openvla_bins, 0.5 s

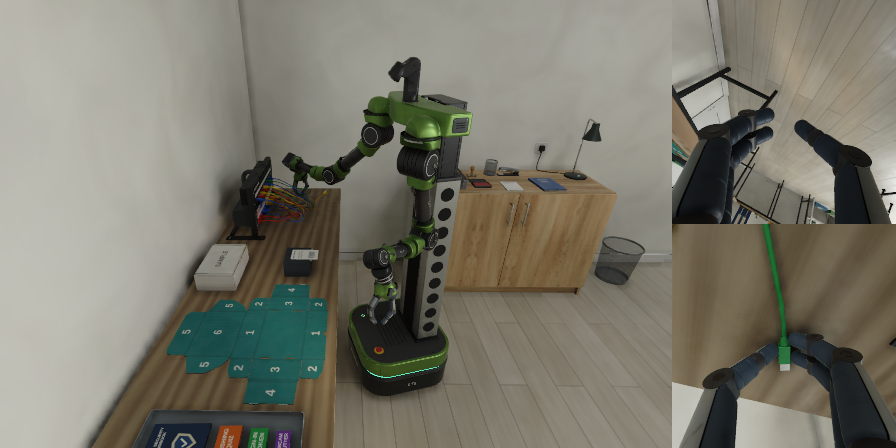R -226 -201 2344, -6 86 51, -88 20 -44, 11, tips 0 -15 145, 12 13 147, -12 14 147. L 160 358 1376, -24 97 4, 93 21 30, 22, tips 0 20 146, 12 -19 147, -12 -19 147. Base. Camera 1706, -1 -89 -46

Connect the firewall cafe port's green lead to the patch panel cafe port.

128 128 128 128 128 128 0 128 132 126 128 125 127 128 124 127 128 128 128 128 128 128 44 128 128 128 128 128 128 128 128 128 128 128 128
